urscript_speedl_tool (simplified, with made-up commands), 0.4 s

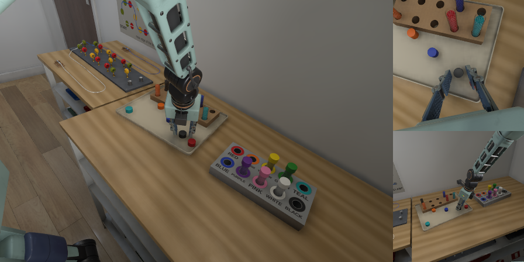R 4 482 558, 4 92 38, 100 -1 -8, 42. Base. Camera 517, 7 65 76, 99 -10 0

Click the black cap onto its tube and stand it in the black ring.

speedl(in_tool([-0.003, 0.000, 0.009, 0.00, 0.00, 0.00]), a=5)
rq_move(177)
set_base([0.000, 0.000, 0.000])
